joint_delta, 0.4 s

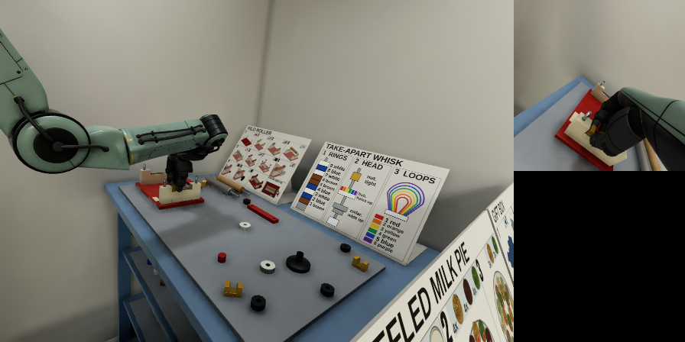R joints -4 23 77 47 -91 -80, 608 202 85, 4 18 -98, 2 98 18, 9, tips 20 42 149, 31 70 149, 9 69 150, -13 52 67. Torso joints 791. Base. Camera 229 -541 370, 68 69 -25, 73 -68 13

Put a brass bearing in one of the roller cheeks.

R455509522398482549491t500518494i499493498m499490495r500500500 B500500500
